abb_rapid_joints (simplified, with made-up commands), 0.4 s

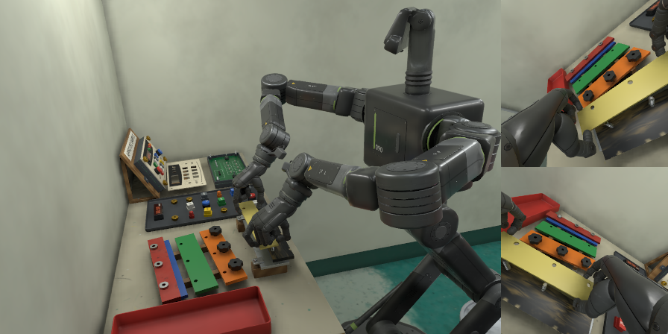R joints 103 42 -113 120 51 -60 94, 461 -101 97, -1 17 -99, 100 3 0, 27, tips 15 19 124, 15 77 126, 6 45 63, -10 42 56, -22 41 51. L joints 97 36 -105 119 50 -76 93, 458 94 88, 0 0 -100, -100 -2 0, 27, tips 16 -19 107, 16 -76 108, 6 -45 62, -10 -43 56, -22 -42 51. Torso joints 312. Base. Camera 653 870 637, -19 -90 -38, -97 23 -7
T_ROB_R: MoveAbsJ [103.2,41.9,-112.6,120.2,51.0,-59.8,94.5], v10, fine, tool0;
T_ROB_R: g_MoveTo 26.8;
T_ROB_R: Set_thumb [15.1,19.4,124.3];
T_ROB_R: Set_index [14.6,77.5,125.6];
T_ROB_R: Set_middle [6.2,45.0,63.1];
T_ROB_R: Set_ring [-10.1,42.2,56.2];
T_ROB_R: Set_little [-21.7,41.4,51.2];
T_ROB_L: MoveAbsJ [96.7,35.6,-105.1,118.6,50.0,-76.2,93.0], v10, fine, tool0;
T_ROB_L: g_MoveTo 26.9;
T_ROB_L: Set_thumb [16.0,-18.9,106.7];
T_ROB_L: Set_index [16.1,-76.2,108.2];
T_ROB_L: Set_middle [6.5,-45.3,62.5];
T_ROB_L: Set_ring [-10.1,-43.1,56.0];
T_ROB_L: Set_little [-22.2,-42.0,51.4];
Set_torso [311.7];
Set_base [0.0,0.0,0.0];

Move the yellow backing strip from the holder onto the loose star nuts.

T_ROB_R: MoveAbsJ [101.2,37.0,-112.4,106.0,55.8,-51.1,83.3], v150, fine, tool0;
T_ROB_R: g_MoveTo 11.8;
T_ROB_R: Set_thumb [16.1,30.5,122.5];
T_ROB_R: Set_index [16.3,65.6,123.4];
T_ROB_R: Set_middle [6.2,45.1,63.1];
T_ROB_R: Set_ring [-10.5,41.8,56.6];
T_ROB_R: Set_little [-21.2,41.0,51.0];
T_ROB_L: MoveAbsJ [95.7,33.4,-105.7,108.6,50.7,-72.8,90.5], v150, fine, tool0;
T_ROB_L: g_MoveTo 11.6;
T_ROB_L: Set_thumb [16.8,-25.8,104.9];
T_ROB_L: Set_index [17.0,-69.0,106.1];
T_ROB_L: Set_middle [6.5,-45.4,62.4];
T_ROB_L: Set_ring [-10.3,-43.2,55.7];
T_ROB_L: Set_little [-21.8,-42.1,51.5];
Set_torso [312.6];
Set_base [0.1,0.0,0.0];
